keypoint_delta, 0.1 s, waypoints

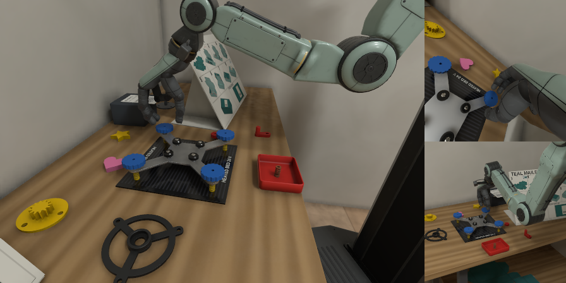R -118 229 553, 13 99 6, -96 11 25, 52, tips 19 20 149, 31 91 150, 8 91 150, -13 48 80. Camera 317, 1 48 88, 100 -2 0

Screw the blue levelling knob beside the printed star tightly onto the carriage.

R507502518467509503471494465t500500500i500500500r500500499
